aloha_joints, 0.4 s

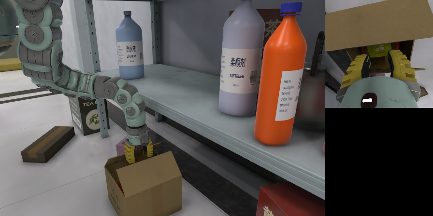R joints 0 -5 -29 29 -53 -30 44, 456 68 214, 2 2 -100, -91 -42 -3, 41. Torso joints 110. Camera 471 -644 651, 9 93 -34, 99 -11 -3
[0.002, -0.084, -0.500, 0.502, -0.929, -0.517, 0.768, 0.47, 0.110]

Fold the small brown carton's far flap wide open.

[-0.268, -0.083, -0.531, 0.521, -0.986, -0.522, 0.956, 0.45, 0.108]
